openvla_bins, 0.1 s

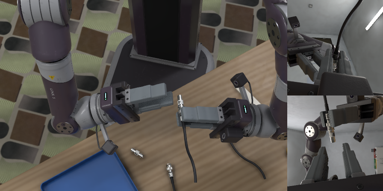R 41 -1 974, 92 -21 -32, 38 41 83, 30. L 81 42 938, -94 -6 -34, 33 -45 -83, 13. Camera 1079, -5 -46 -89

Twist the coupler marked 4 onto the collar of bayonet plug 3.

123 127 127 128 120 132 81 129 128 129 134 128 118 1
